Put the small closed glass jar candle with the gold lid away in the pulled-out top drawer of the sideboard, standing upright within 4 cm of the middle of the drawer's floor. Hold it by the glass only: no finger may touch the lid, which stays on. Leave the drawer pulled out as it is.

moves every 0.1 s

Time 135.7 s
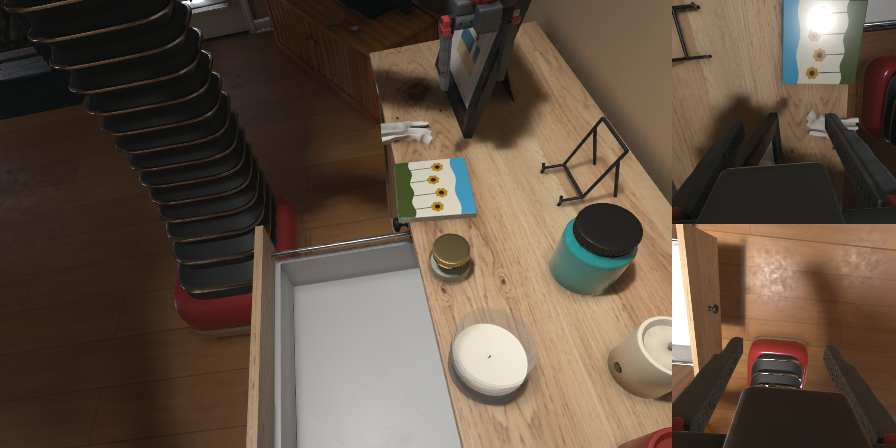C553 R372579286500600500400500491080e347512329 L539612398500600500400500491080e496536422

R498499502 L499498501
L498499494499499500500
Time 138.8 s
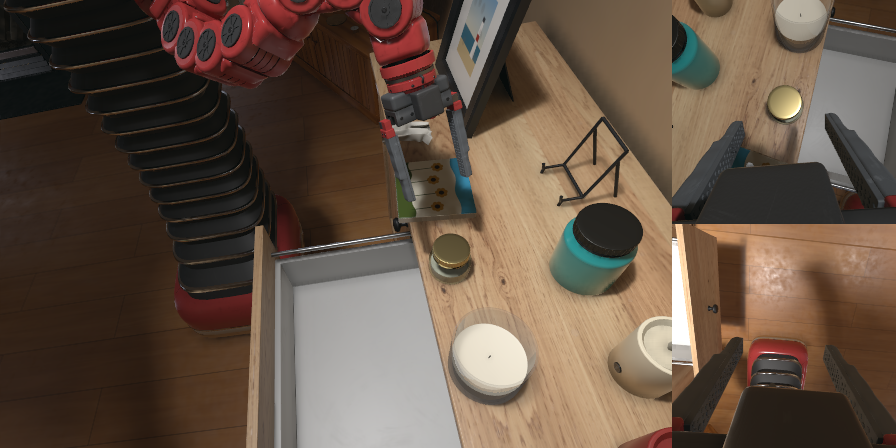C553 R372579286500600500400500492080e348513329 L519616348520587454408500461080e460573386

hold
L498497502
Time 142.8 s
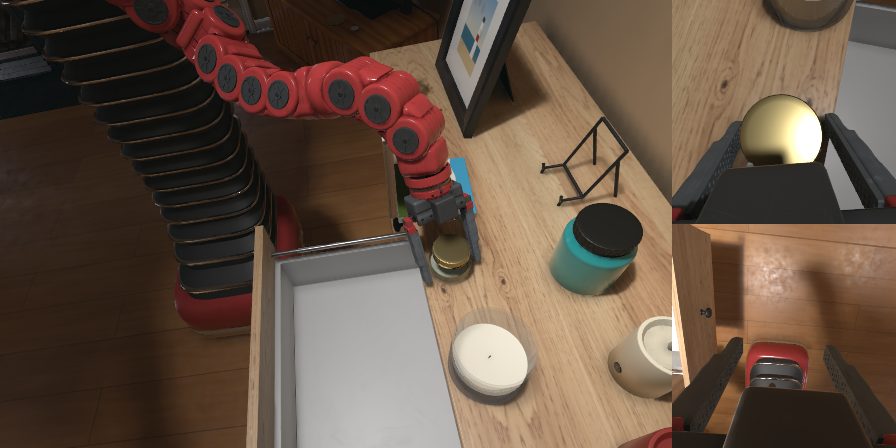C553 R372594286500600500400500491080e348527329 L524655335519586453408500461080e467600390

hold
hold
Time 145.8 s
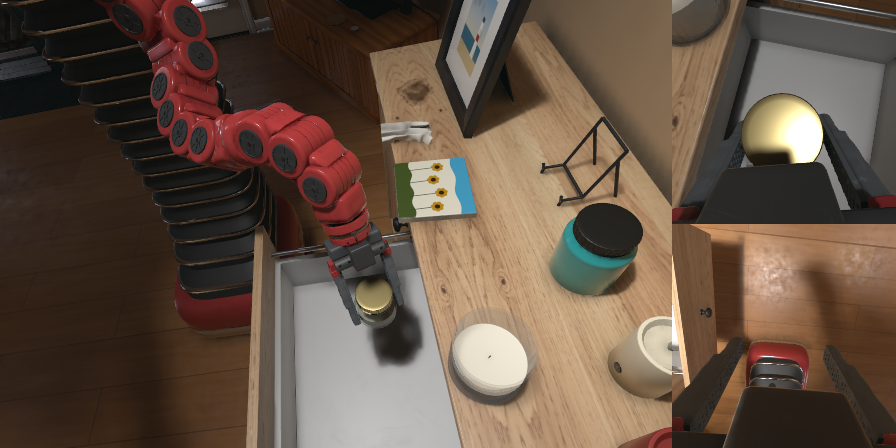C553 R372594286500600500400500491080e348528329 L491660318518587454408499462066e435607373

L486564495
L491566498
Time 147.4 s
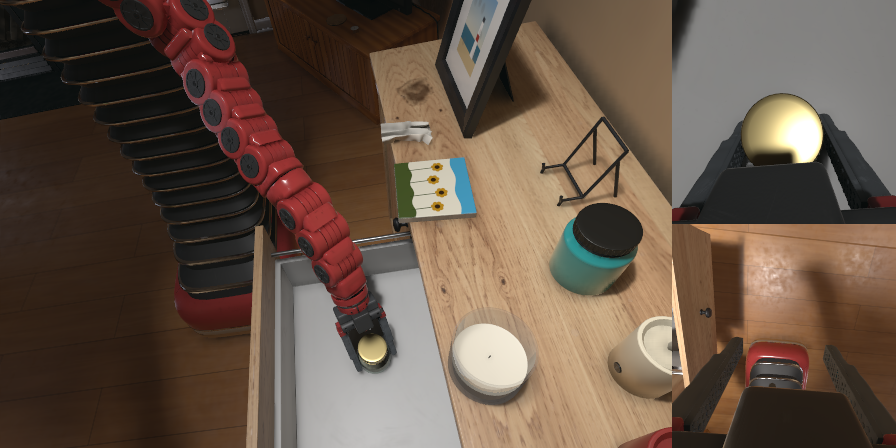C553 R372594286500600500400500491080e348528329 L488711316520586453408500461066e448626383

hold
hold
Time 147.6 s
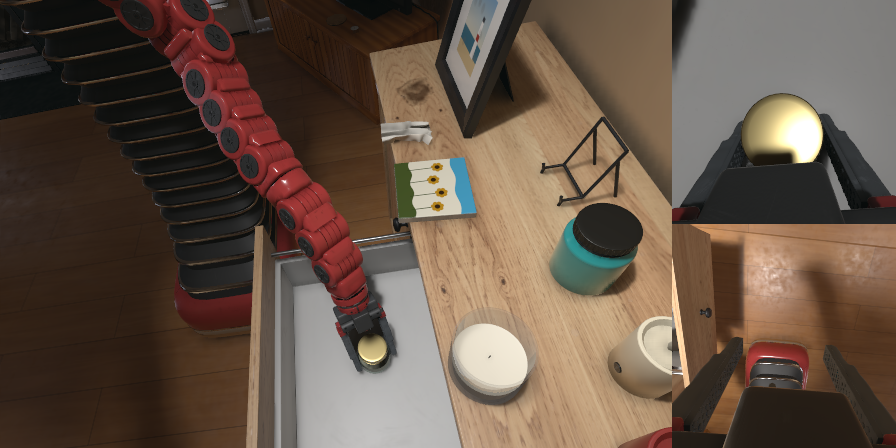C553 R372594286500600500400500491080e348528329 L487711316520586454408500461066e447627383

hold
L500498501500500500514
hold
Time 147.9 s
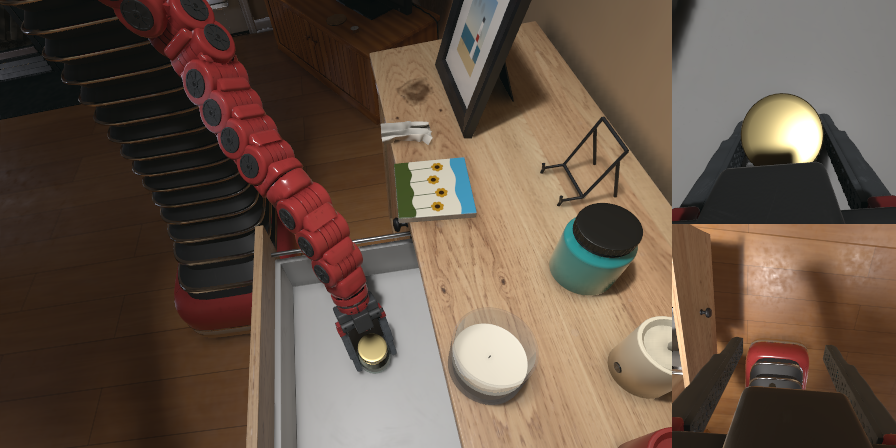C553 R372594286500600500400500491080e348528329 L487711316520586453408500461066e448626383

hold
hold
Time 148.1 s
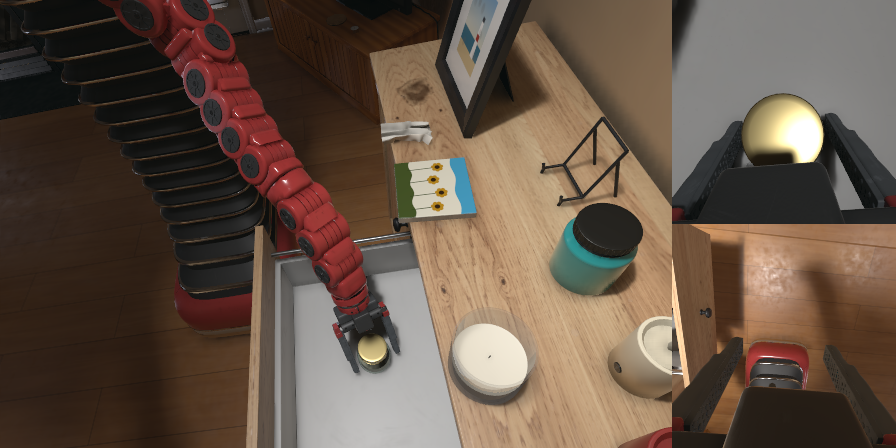C553 R372594286500600500400500491080e348528329 L488711316520586454408500461080e448626383

L499494500
L499483501
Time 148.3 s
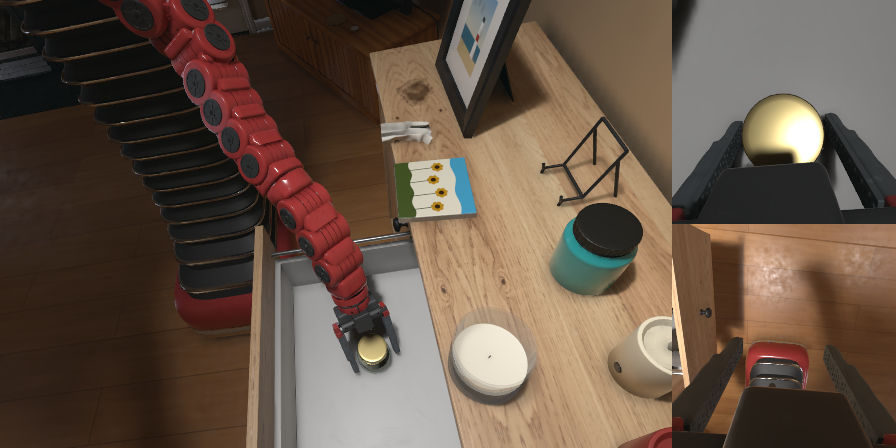C553 R372594286500600500400500491080e348528329 L488711316520586454408500461080e448626383

L499468500500501499500
L499452500
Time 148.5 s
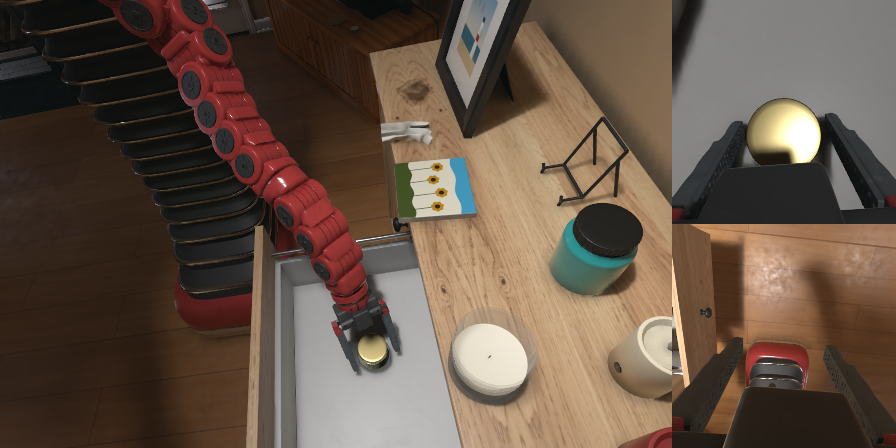C553 R372594286500600500400500491080e348528329 L487707316519586453408500461080e443626382

L500440501
L500435501e476474484
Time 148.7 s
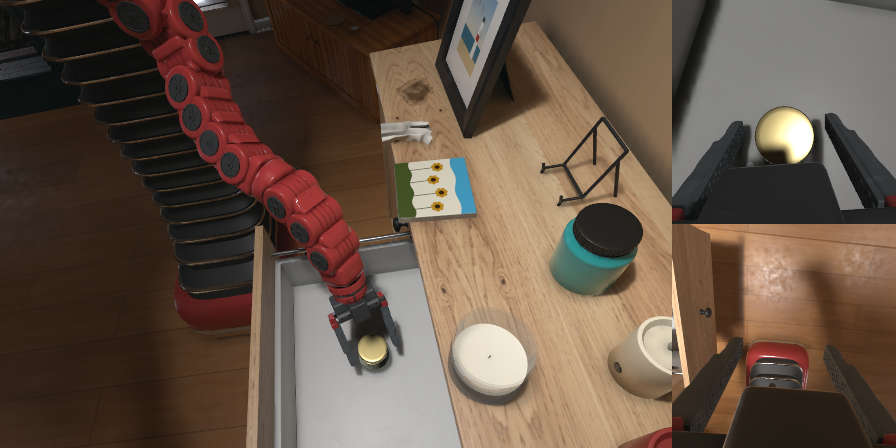C553 R372594286500600500400500492080e348528329 L487699316519586453408500462080e438624380

L499434500501499500500e483467483
L500434500e488467483
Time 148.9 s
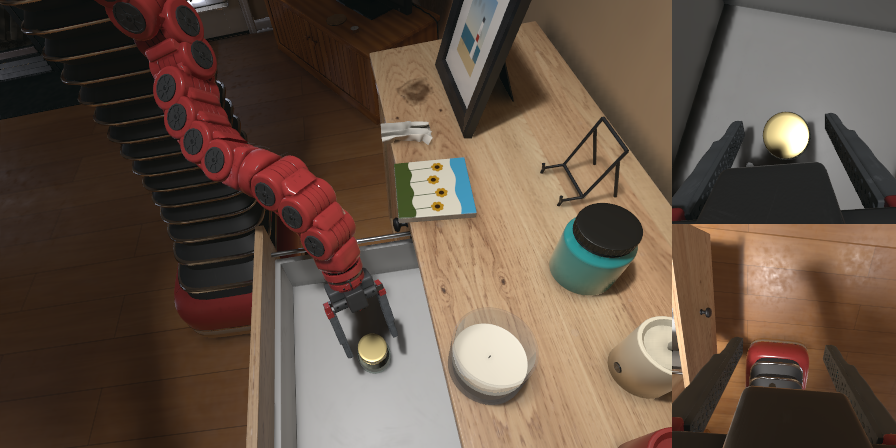C553 R372594286500600500400500491080e348528329 L487688317520586453408500462080e434619378

L500437500e492469484
L499445500e496476487
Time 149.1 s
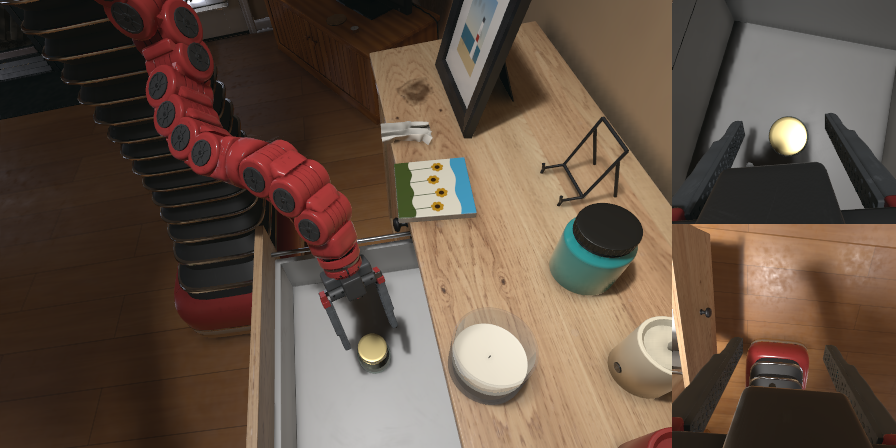C553 R372594286500600500400500492080e348527329 L487674317520586453408500461080e431613375

L499459500e499482490
L499476500
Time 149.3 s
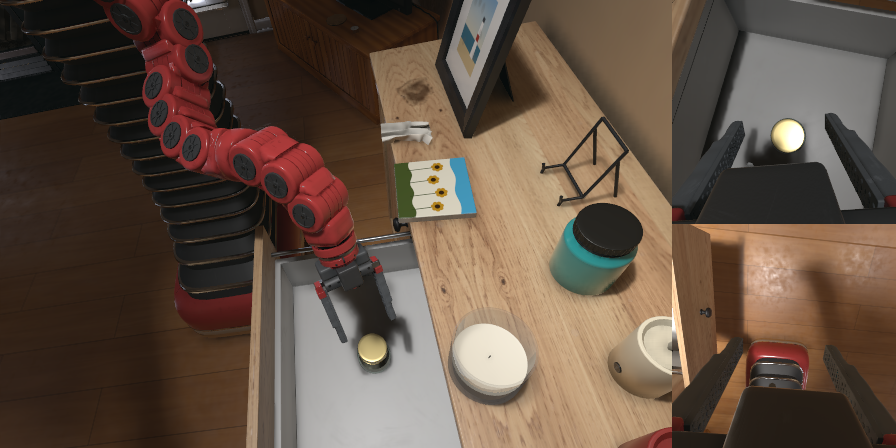C553 R372594286500600500400500491080e348528329 L487667317520586453408500461080e430610373

R499499502
L499496500
